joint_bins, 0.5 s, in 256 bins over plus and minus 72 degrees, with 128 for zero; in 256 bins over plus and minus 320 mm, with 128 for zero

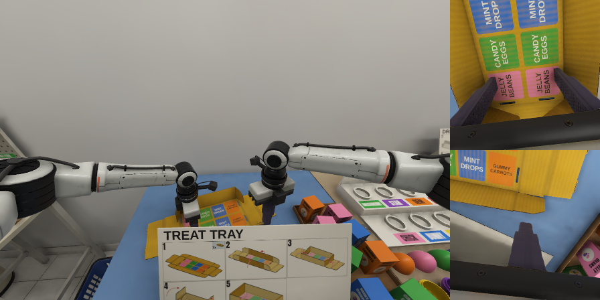R joints 90 31 -100 93 92 -83 41, 460 -142 898, -7 -3 -100, 35 -94 0, 0. L joints 86 24 -111 83 90 -68 -10, 494 122 815, 0 0 -100, -94 -34 0, 102. Torso joints 386. Base. Camera 155 0 1377, 84 0 -54, 0 -100 0

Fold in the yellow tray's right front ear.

119 129 125 129 118 138 131 0 128 128 128 128 128 128 128 204 128 128 128 128
